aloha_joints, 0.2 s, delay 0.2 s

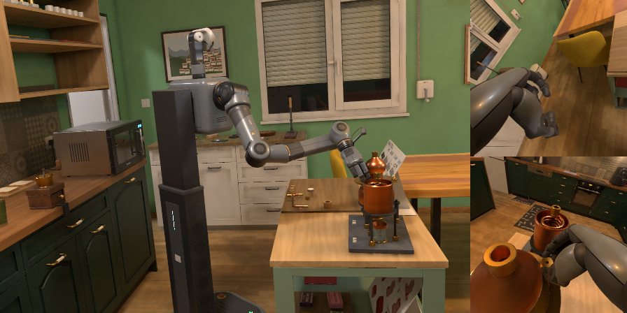R joints -15 33 26 97 -7 -95 125, 279 -717 1007, 25 -34 -91, -80 -60 0, 17, tips 17 30 123, 25 64 125, 6 63 124, -13 42 57. L joints 10 37 10 126 39 -97 13, 520 351 1168, 0 0 -100, -100 9 0, 17, tips 17 -23 108, 26 -69 109, 6 -44 75, -13 -40 67. Torso joints 811. Base. Camera -1165 -1654 1464, 63 75 -20, 75 -65 -8
[0.179, 0.654, 0.169, 2.199, 0.686, -1.692, 0.232, 0.17, 0.017, -0.023, 0.108, 0.026, -0.069, 0.109, 0.006, -0.044, 0.075, -0.013, -0.040, 0.067, -0.269, 0.578, 0.458, 1.684, -0.126, -1.664, 2.176, 0.18, 0.017, 0.030, 0.123, 0.025, 0.064, 0.125, 0.006, 0.063, 0.124, -0.013, 0.042, 0.057, 0.811, 0.000, 0.000, 0.000]

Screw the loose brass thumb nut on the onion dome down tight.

[0.179, 0.654, 0.169, 2.202, 0.685, -1.693, 0.233, 0.18, 0.017, -0.023, 0.108, 0.026, -0.069, 0.109, 0.006, -0.044, 0.075, -0.013, -0.040, 0.066, -0.333, 0.575, 0.469, 1.732, -0.093, -1.574, 2.100, 0.22, 0.017, 0.029, 0.123, 0.025, 0.067, 0.125, 0.006, 0.066, 0.125, -0.013, 0.042, 0.057, 0.811, 0.000, 0.000, 0.000]
